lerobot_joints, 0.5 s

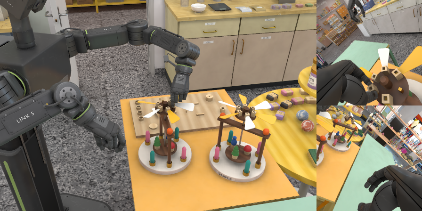R joints 113 75 -96 129 78 -73 48, 454 -251 334, 0 0 -100, 99 17 0, 30, tips 12 18 104, 20 61 105, 6 60 105, -8 34 55, -18 33 50. L joints 95 34 -93 72 126 -73 -52, 560 105 275, -12 2 -99, -4 100 2, 2, tips 13 -30 104, 13 -51 105, 6 -38 52, -8 -34 48, -18 -34 43. Torso joints 782. Base. Camera 758 -842 909, -22 80 -56, 97 26 -1
{"right_j1.pos": 113.0, "right_j2.pos": 74.8, "right_j3.pos": -96.2, "right_j4.pos": 129.3, "right_j5.pos": 78.0, "right_j6.pos": -72.8, "right_j7.pos": 47.6, "right_grip.pos": 37, "right_thumb_x.pos": 12.3, "right_thumb_y.pos": 18.2, "right_thumb_z.pos": 104.3, "right_index_x.pos": 19.9, "right_index_y.pos": 60.7, "right_index_z.pos": 105.2, "right_middle_x.pos": 5.6, "right_middle_y.pos": 60.5, "right_middle_z.pos": 105.1, "right_ring_x.pos": -8.4, "right_ring_y.pos": 34.1, "right_ring_z.pos": 55.2, "right_little_x.pos": -17.8, "right_little_y.pos": 32.6, "right_little_z.pos": 50.2, "left_j1.pos": 95.4, "left_j2.pos": 34.0, "left_j3.pos": -93.4, "left_j4.pos": 72.3, "left_j5.pos": 126.1, "left_j6.pos": -72.9, "left_j7.pos": -51.7, "left_grip.pos": 2, "left_thumb_x.pos": 12.9, "left_thumb_y.pos": -30.3, "left_thumb_z.pos": 104.0, "left_index_x.pos": 13.0, "left_index_y.pos": -51.3, "left_index_z.pos": 105.0, "left_middle_x.pos": 5.7, "left_middle_y.pos": -38.1, "left_middle_z.pos": 52.4, "left_ring_x.pos": -8.1, "left_ring_y.pos": -34.2, "left_ring_z.pos": 47.7, "left_little_x.pos": -17.9, "left_little_y.pos": -33.7, "left_little_z.pos": 43.5, "t1.pos": 781.9, "forward.pos": 0.0, "left.pos": 0.0, "turn_left.pos": 0.0}

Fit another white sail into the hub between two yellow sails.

{"right_j1.pos": 113.1, "right_j2.pos": 74.8, "right_j3.pos": -96.2, "right_j4.pos": 129.4, "right_j5.pos": 78.0, "right_j6.pos": -72.9, "right_j7.pos": 47.6, "right_grip.pos": 37, "right_thumb_x.pos": 12.4, "right_thumb_y.pos": 18.0, "right_thumb_z.pos": 104.3, "right_index_x.pos": 20.0, "right_index_y.pos": 60.2, "right_index_z.pos": 105.0, "right_middle_x.pos": 5.6, "right_middle_y.pos": 60.2, "right_middle_z.pos": 105.1, "right_ring_x.pos": -8.7, "right_ring_y.pos": 34.0, "right_ring_z.pos": 54.5, "right_little_x.pos": -17.3, "right_little_y.pos": 32.7, "right_little_z.pos": 49.6, "left_j1.pos": 94.3, "left_j2.pos": 33.1, "left_j3.pos": -93.5, "left_j4.pos": 70.8, "left_j5.pos": 126.2, "left_j6.pos": -73.8, "left_j7.pos": -52.0, "left_grip.pos": 0, "left_thumb_x.pos": 16.0, "left_thumb_y.pos": -44.3, "left_thumb_z.pos": 99.1, "left_index_x.pos": 16.0, "left_index_y.pos": -35.3, "left_index_z.pos": 99.1, "left_middle_x.pos": 5.7, "left_middle_y.pos": -38.2, "left_middle_z.pos": 52.3, "left_ring_x.pos": -9.1, "left_ring_y.pos": -35.9, "left_ring_z.pos": 47.1, "left_little_x.pos": -18.0, "left_little_y.pos": -34.7, "left_little_z.pos": 42.5, "t1.pos": 781.8, "forward.pos": 0.2, "left.pos": -0.1, "turn_left.pos": 0.0}
